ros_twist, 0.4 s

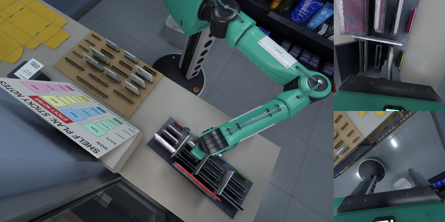R 377 -439 340, 0 0 -100, 0 -100 0, 110. L 390 632 81, 0 0 -100, -94 -33 0, 7. Base. Camera 591 595 795, -23 -24 -94, -86 51 8

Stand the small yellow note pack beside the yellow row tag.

right_twist: {linear: {x: 0.000, y: 0.000, z: 0.000}, angular: {x: 0.00, y: 0.00, z: 0.00}}
right_gripper: {position: 0.110}
left_twist: {linear: {x: 0.000, y: -0.001, z: -0.025}, angular: {x: 0.00, y: 0.00, z: 0.00}}
left_gripper: {position: 0.000}
cmd_vel: {linear: {x: 0.000, y: 0.000}, angular: {z: 0.000}}
